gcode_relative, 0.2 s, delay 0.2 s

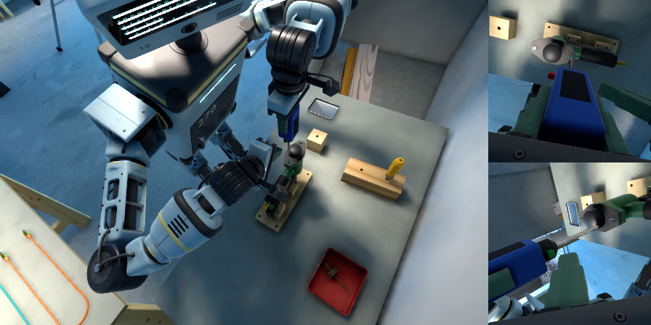R 387 -83 1110, -1 82 -57, 1 -57 -82, 0. L 390 -24 1173, -4 1 -100, 1 -100 -1, 42. Base. Camera 594 -385 1673, -40 35 -85, 82 56 -15

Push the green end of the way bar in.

T2 G91 G1 X1.0 Y0.6 Z-13.2 A0.0 B0.0 C0.0 S31.9
